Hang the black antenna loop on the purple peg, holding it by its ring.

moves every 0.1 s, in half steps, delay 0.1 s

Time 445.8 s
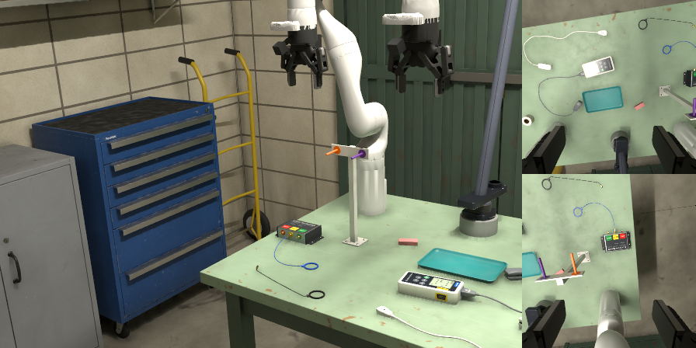C517 R526571671500600500433500575085e548508745 L582566592500600500434500575085e658505592

hold
R500510490
R499526471
R499544448500500502500
R496556433497502503492
R497558431
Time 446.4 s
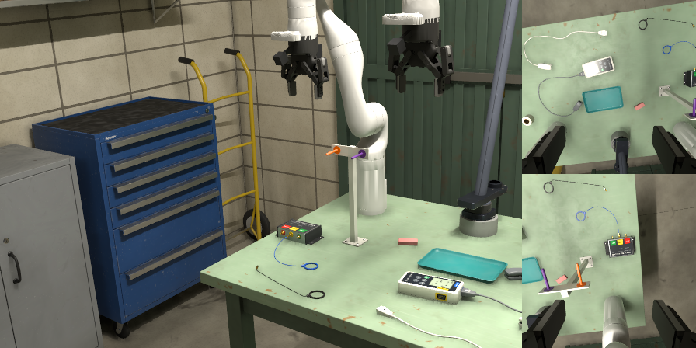C517 R526579663499600500434499575082e550507739 L582565592500600500434500575085e658505592

R497550439495500503500
R497544446495500503500
R497540448495502503495
R499540448495502503500
R496540450e455508474
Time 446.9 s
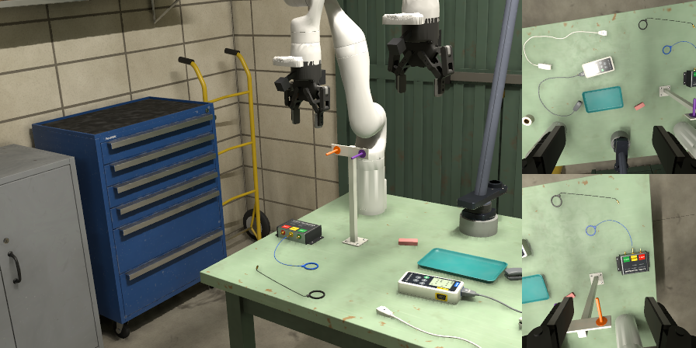C517 R525592648497600498435500576072e555503723 L582565592500600500434500575085e658505592

R497544448497500503494e432516477
R496552441495500505500
R498558434495500505494
R498562427495502505500
R497566423495502505495
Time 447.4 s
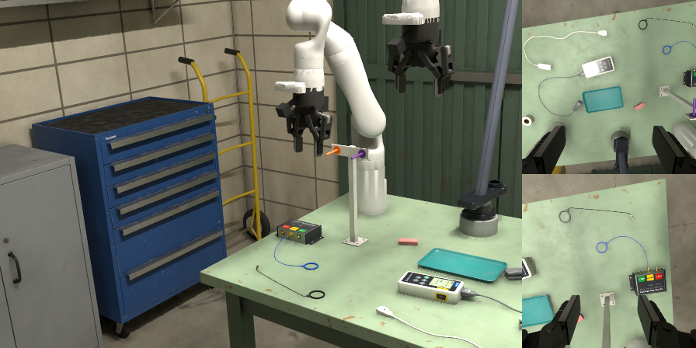C517 R524606632495600496435499576060e539507713 L582565592500600500434500575085e658505592

R497570423495502505500e454530427
R497572423495502505494e463532425
R498574425494502507500e469534424
R498576427494502507500e471536425
R499576430494500507500e477540426
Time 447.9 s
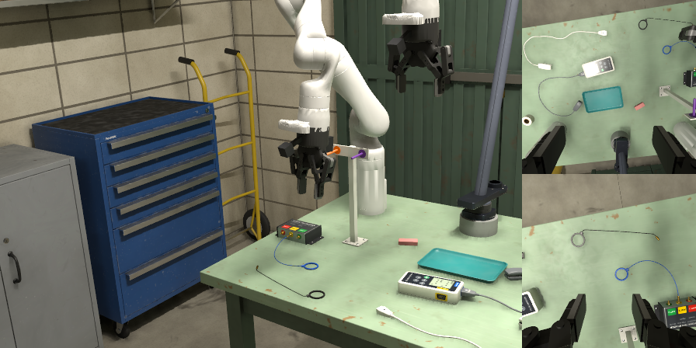C517 R523626611490599493437499578048e525517692 L582565592500600500434500575085e658505592

R497578431495500505500e482542425
R498582435493502504500e483546428
R497586439494502507500e472558431
R499586446495502505500e462566437
R499586454495502505500e452578445
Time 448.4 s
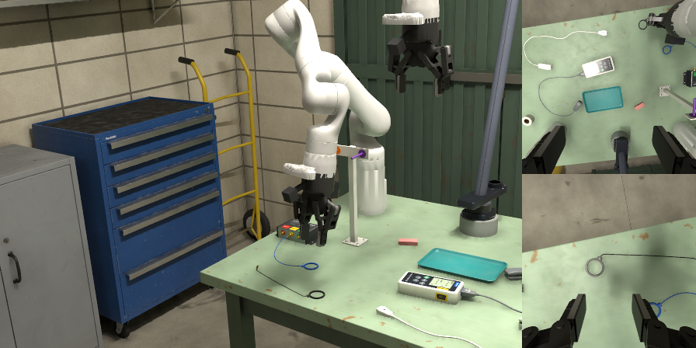C517 R522648594486598490438499579048e518530671 L582566592500600500434500575085e658505592

R498580467e449582456
R500572475e455576466
R500556485e467558477
R501542494498500501500e479540486
R500522498
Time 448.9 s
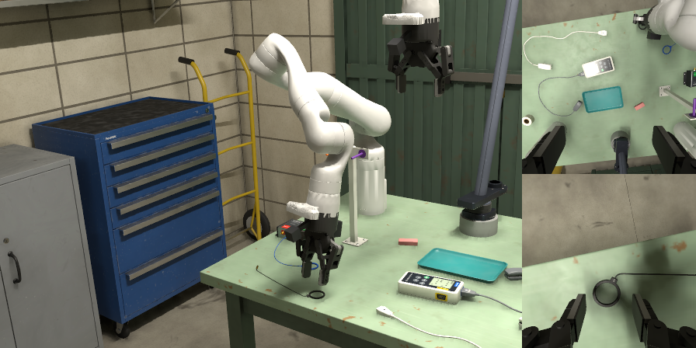C517 R522667587484598488439500579048e507550660 L582566592500600500434500575085e658505592

R498508500
R498500500
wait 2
R499504498
R499512496
R499520496e489522493
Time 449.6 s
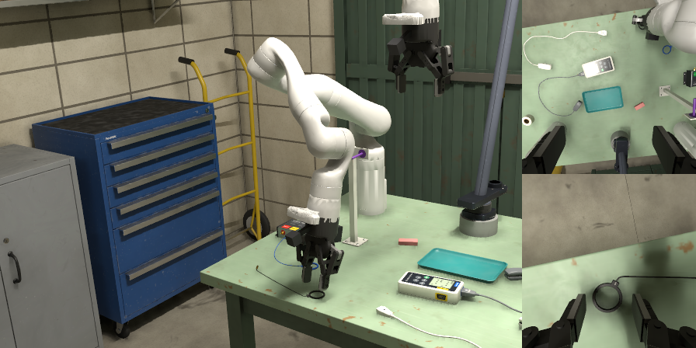C517 R522669587484598487439500579048e505553659 L582565592500600500434500575085e658505592

R499520498e487524495
R498516500e491518496
R500512500
R500508500
R500506500
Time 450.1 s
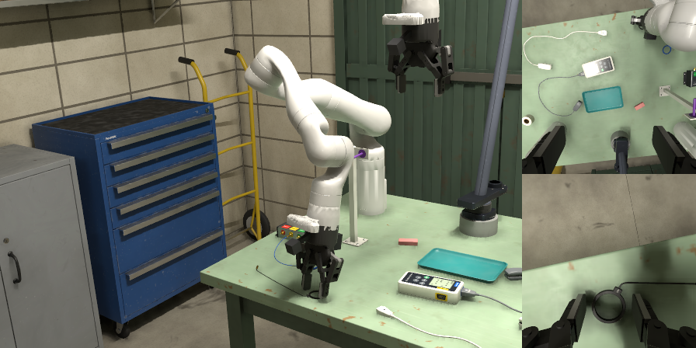C517 R521674586484598487439500579048e503558657 L582566592500600500434500575085e658505592

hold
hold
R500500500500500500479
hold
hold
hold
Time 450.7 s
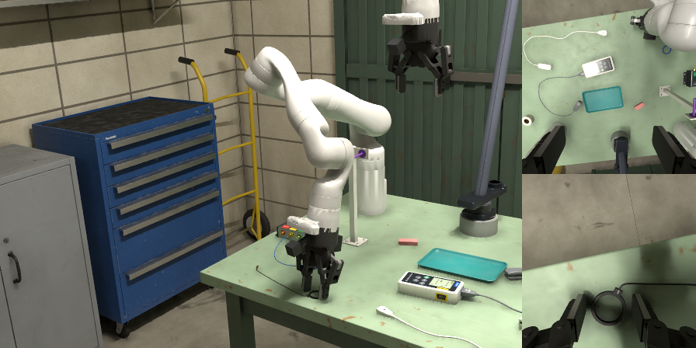C517 R521674586484598487439500579048e503558657 L582566592500600500434500575085e658505592

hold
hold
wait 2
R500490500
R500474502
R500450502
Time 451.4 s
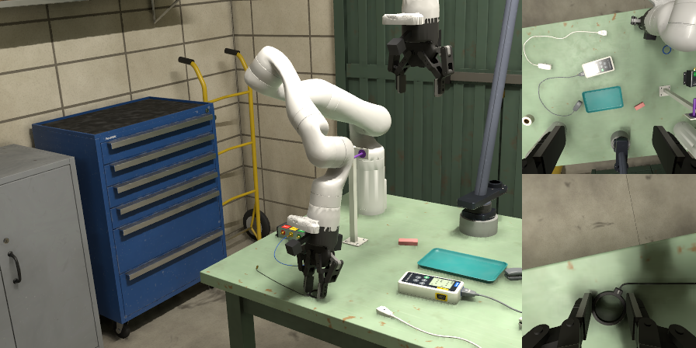C517 R521673586484598487439500579036e503558657 L582566592500600500434500575085e658505592

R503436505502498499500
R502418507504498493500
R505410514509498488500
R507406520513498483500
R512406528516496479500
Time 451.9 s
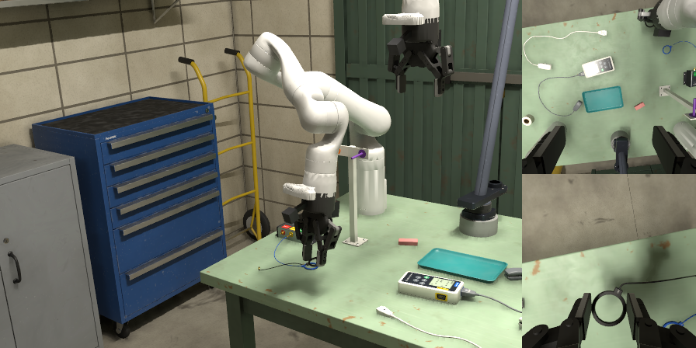C517 R522652588490599491437501578037e503550665 L582566592500600500434500575085e658505592

R512410534517496475500e494486523
R517416539519496472500
R520426544519496472500
R521436549522494470500
R520446550522494470500
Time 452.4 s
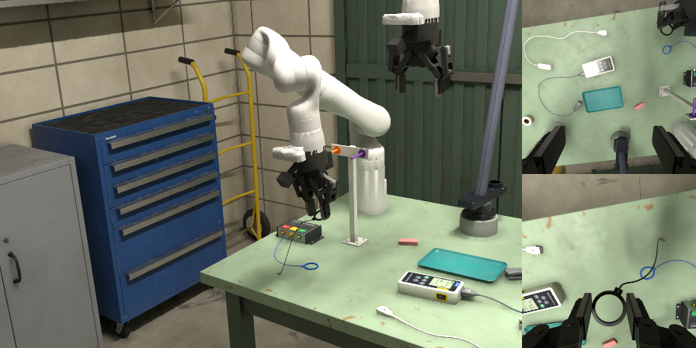C517 R527629599513599506435504576036e501546671 L582566592500600500434500575085e658505592

R522452551522494470500
R524460551522494470500
R526466554522494470500
R527472556522496470500e484524500
R529476557520496470500e483524504
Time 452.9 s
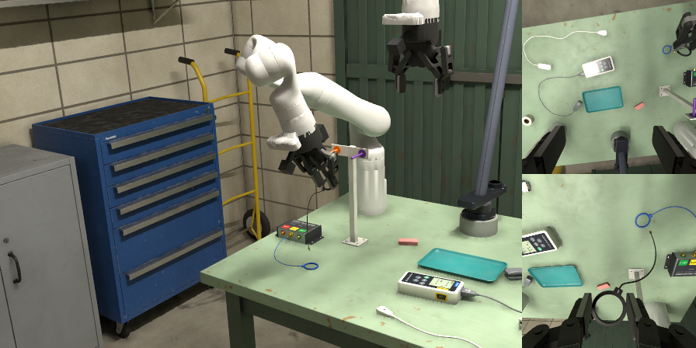C517 R533617613538589524433509573036e497551672 L582566592500600500434500575085e658505592

R532482560520494468500e478530505
R534484560522494470500
R534488554519496474500
R529494549516496479500
R524500537510496484500
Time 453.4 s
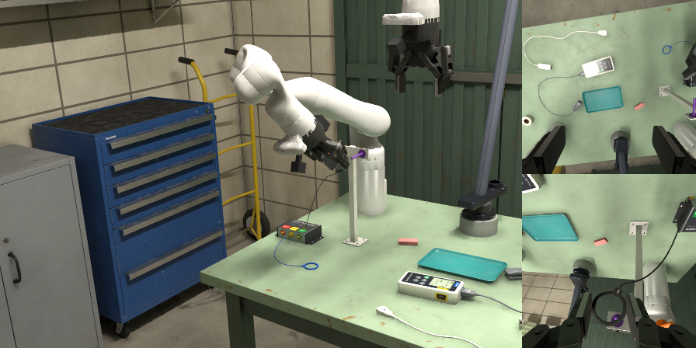C517 R542612628557572540432514572036e492557674 L582566592500600500434500575085e658505592

R518500525507498487500
R509500513506500493500
R503502505
hold
R500500500
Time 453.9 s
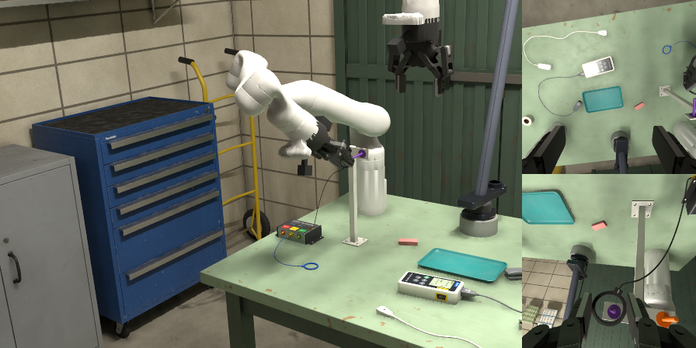C517 R545612633561565544432515572036e489561676 L582565592500600500434500575085e658505592

hold
hold
hold
hold
hold
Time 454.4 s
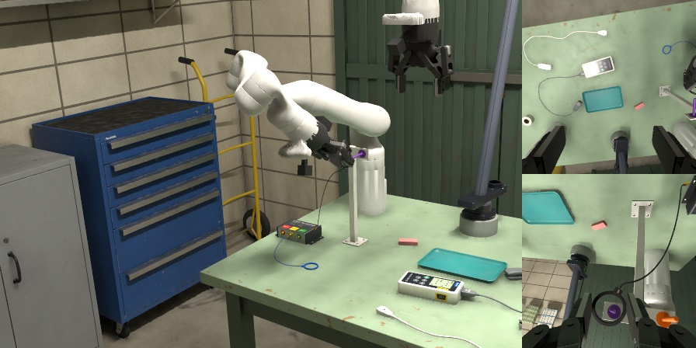C517 R545612633561565544432515572036e489561676 L582566592500600500434500575085e658505592

hold
R502500500
R506500508
R513500516
R519498521e499482522
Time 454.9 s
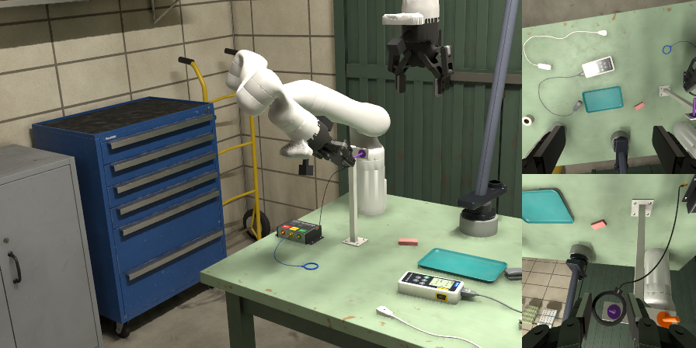C517 R546612634561565544432515572036e489561676 L582566592500600500434500575085e658505592

R524498527e500480525
R523500531
R523502531
R521506524
R515508516
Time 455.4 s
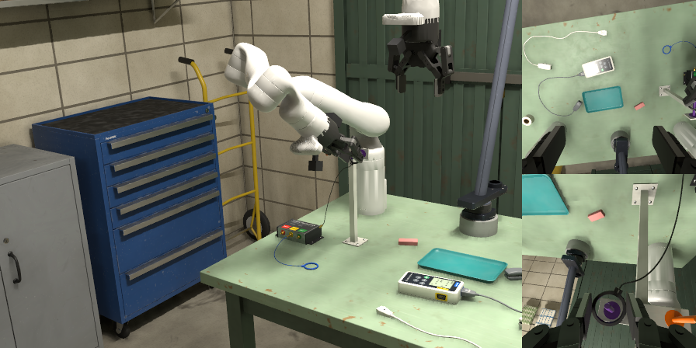C517 R553613642561566544432515572036e489557683 L582566592500600500434500575085e658505592

R508508510
R503510505
hold
hold
hold
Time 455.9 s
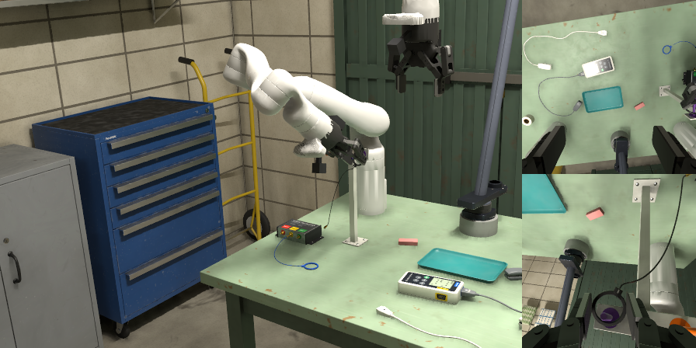C517 R555615644561565544432515572036e488557685 L582565592500600500434500575085e658505592

R500500500
hold
hold
hold
hold
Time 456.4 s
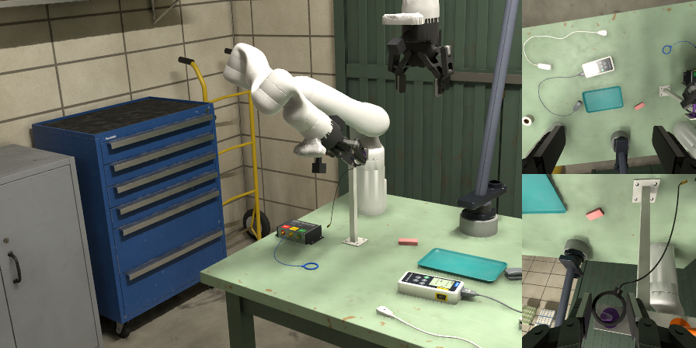C517 R555615644561565544432515572036e488557685 L582566592500600500434500575085e658505592

hold
R500500500500500500521
hold
hold
hold
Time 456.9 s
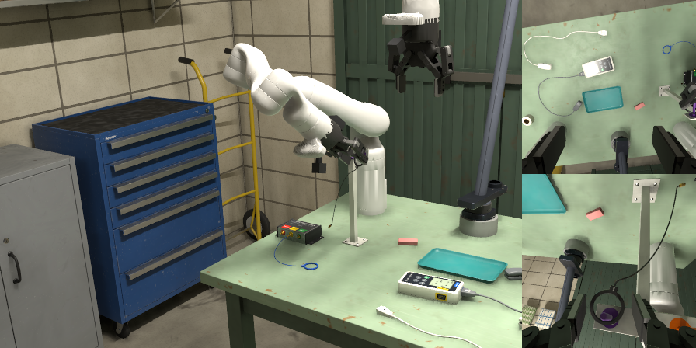C517 R555615644561565544432515572056e488557685 L582566592500600500434500575085e658505592

R499498498
R491492494
R484482490498500501517
R478472482494500509500
R473466477490500516516e526456502
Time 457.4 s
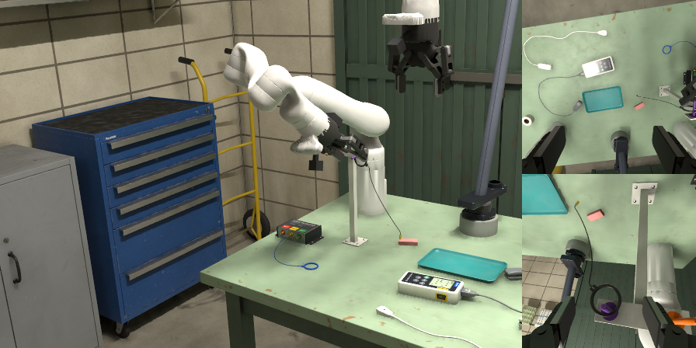C517 R552612642561567543432515572074e488557684 L582566592500600500434500575085e658505592

R471462474485500519500e532446506
R469460474484500523500
R469456474483500525500
R472456472484500523500
R477460478487500517500
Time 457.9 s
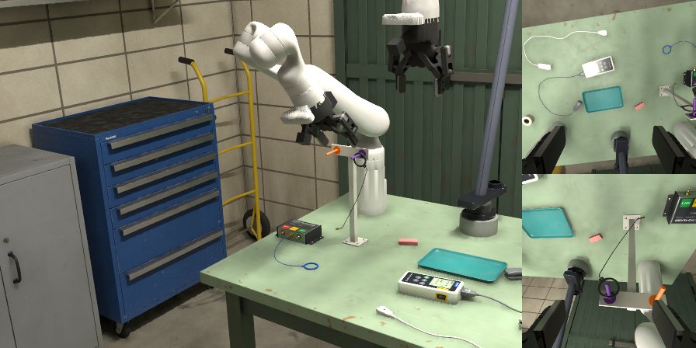C517 R544601635546583532430511570085e496544686 L582566592500600500434500575085e658505592

R484468483491498512500
R492484490
R499496498500500502500
hold
hold
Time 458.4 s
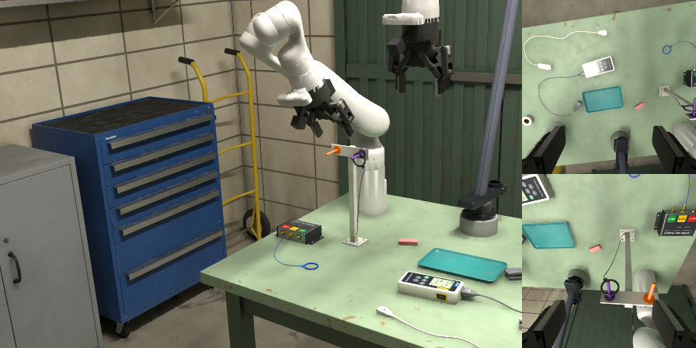C517 R541595632540587528429510569085e500539686 L582566592500600500434500575085e658505592

hold
hold
hold
hold
hold
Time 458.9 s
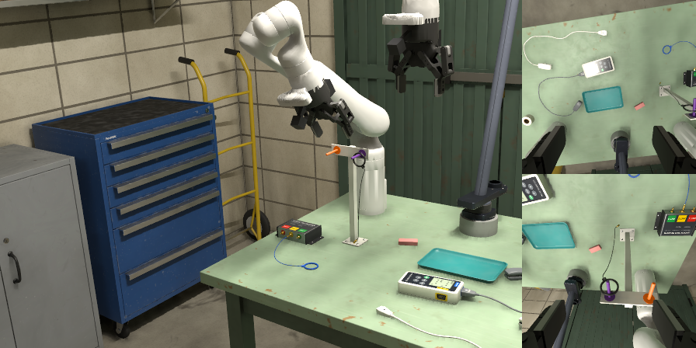C517 R541595632539587528429510570085e500538686 L582566592500600500434500575085e658505592

hold
hold
hold
hold
hold
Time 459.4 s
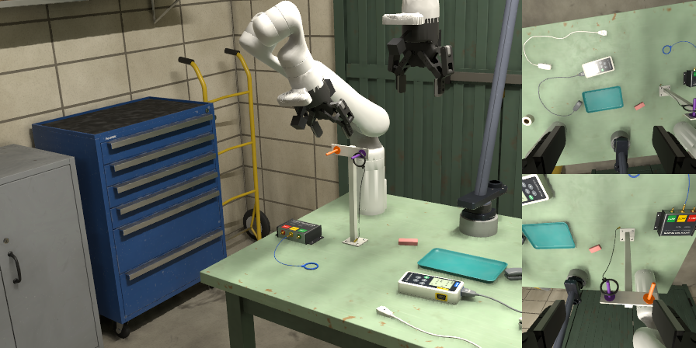C517 R541595632540587528429510570085e500538686 L582565592500600500434500575085e658505592

hold
hold
hold
hold
hold
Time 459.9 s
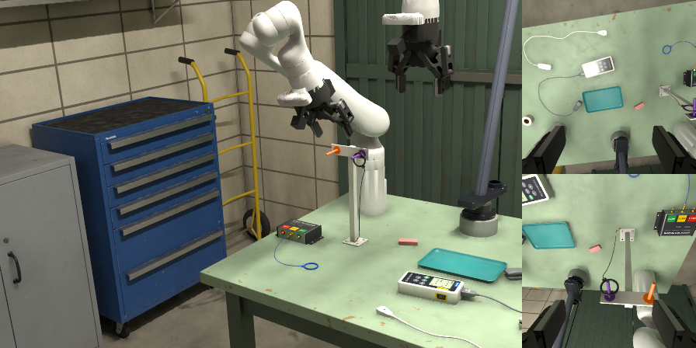C517 R541595632540587528429510570085e500538686 L582566592500600500434500575085e658505592

hold
hold
hold
hold
hold
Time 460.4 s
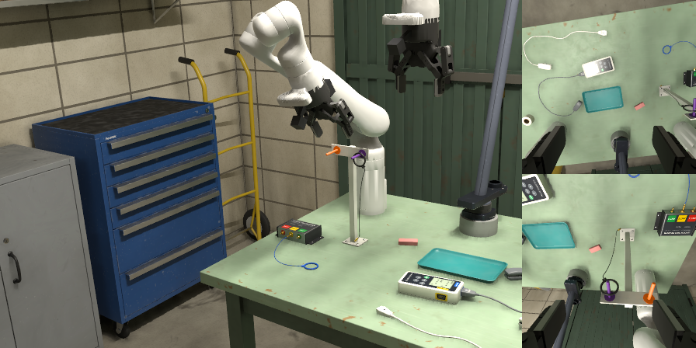C517 R541595632540587528429510570085e500538686 L582566592500600500434500575085e658505592

done
